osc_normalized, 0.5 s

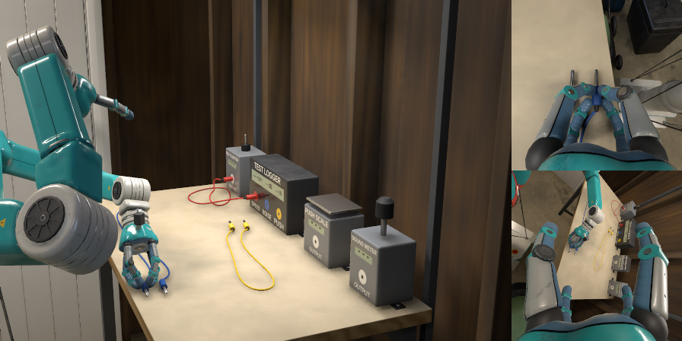R 322 -81 396, 26 74 -62, 97 -18 18, 126, tips 0 -73 123, 72 0 123, 0 72 123, -72 0 123. L 408 74 19, 7 -70 -71, -67 -56 49, 16, tips 0 12 123, 12 0 123, 0 -18 122, -18 0 122. Base. Camera 375 -1260 632, 19 94 -27, 98 -20 0

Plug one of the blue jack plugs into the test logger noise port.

[0.000, 0.000, 0.000, 0.000, 0.000, 0.000, -1.00, 0.000, 0.000, 0.000, 0.000, 0.000, 0.000, 0.000, 0.000, 0.000, 0.000, 0.000, 0.000, 0.000, 0.000, 0.000, 0.000, 0.000, 0.000, 0.86, 0.000, -0.052, -0.012, -0.062, 0.000, -0.017, 0.000, 0.041, -0.014, 0.039, 0.000, -0.013, 0.000, 0.000, 0.000]
